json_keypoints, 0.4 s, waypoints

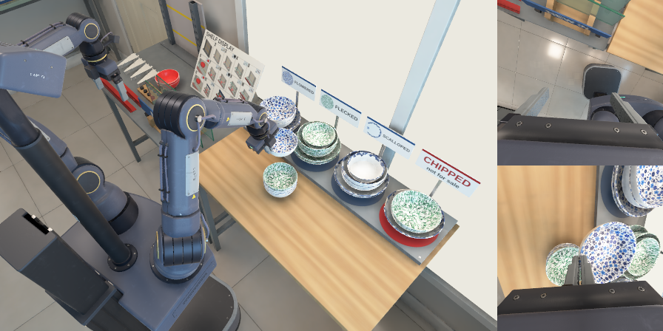R 536 -173 174, 31 -5 -95, 94 -16 31, 3. L 330 308 382, 0 0 -100, 0 -100 0, 110. Base. Camera -150 -604 1084, 50 38 -78, 56 -83 -5
{"right": {"points": [498.8, -166.9, 287.8, 524.7, -171.5, 170.2, 546.5, -175.3, 177.4]}, "left": {"points": [330.2, 308.5, 502.5, 330.0, 243.5, 382.5, 329.9, 373.5, 382.4]}, "base": [0.0, 0.0, 0.000]}

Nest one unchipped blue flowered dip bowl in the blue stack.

{"right": {"points": [630.8, -101.8, 301.0, 660.0, -100.7, 184.2, 679.0, -100.0, 190.7]}, "left": {"points": [329.8, 308.6, 502.6, 329.6, 243.5, 382.6, 329.6, 373.5, 382.6]}}
